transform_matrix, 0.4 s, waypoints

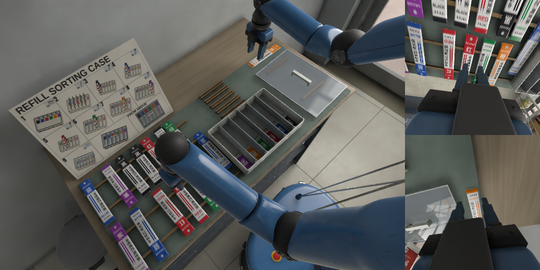R 626 -327 75, 0 0 -100, 99 -17 0, 44. L 473 267 107, 0 0 -100, -13 -99 0, 22. Base. Camera 246 395 830, 35 -34 -87, -76 -65 -5
right matrix: 0.170 0.985 0.003 0.626 0.985 -0.170 0.004 -0.327 0.005 0.003 -1.000 0.075; gripper: 0.044
left matrix: 0.992 -0.125 -0.001 0.473 -0.125 -0.992 -0.001 0.267 -0.001 0.001 -1.000 0.107; gripper: 0.022
base: 0.000 0.000 0.000

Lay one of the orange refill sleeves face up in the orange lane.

right matrix: 0.172 0.985 0.005 0.628 0.985 -0.172 0.003 -0.324 0.003 0.005 -1.000 0.025
left matrix: 0.992 -0.125 -0.001 0.473 -0.125 -0.992 -0.001 0.267 0.000 0.002 -1.000 0.107
